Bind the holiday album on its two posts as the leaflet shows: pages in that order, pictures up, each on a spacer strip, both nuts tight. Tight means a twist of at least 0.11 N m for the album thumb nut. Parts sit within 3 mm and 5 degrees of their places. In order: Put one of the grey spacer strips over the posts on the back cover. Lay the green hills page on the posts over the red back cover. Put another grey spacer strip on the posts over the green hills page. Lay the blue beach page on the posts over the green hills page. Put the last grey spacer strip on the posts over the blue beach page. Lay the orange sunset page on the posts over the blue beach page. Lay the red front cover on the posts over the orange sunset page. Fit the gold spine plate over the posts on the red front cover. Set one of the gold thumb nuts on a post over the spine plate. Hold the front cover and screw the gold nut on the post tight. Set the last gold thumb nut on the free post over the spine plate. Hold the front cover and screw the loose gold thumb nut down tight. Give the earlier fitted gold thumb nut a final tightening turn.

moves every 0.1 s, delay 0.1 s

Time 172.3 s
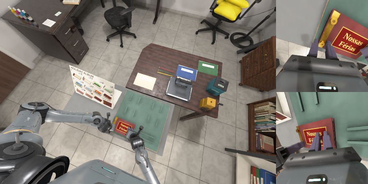C568 R485733258469584545583547469013e541646163 L448734260500600500600500496027e383620269

L500500500500447500500
L500500500500446500500
L500500500500446500500
L500500500500447500500
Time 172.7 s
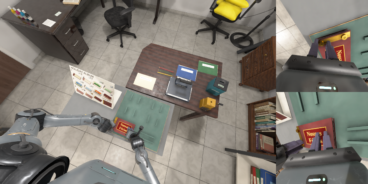C568 R485733258469584545583547469013e541646163 L448734260500600500571500571027e381622261

L500500500500447500500
L500500499500447500500
L500499500500447500500e498505481
L500499500500447500500
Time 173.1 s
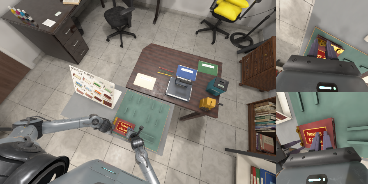C568 R485733258469584545583547469013e540646163 L448734260500600500496500600027e379625252

L500500500500447500500
L499501499500447500500
L499500500500447500500
L500500500500447500500
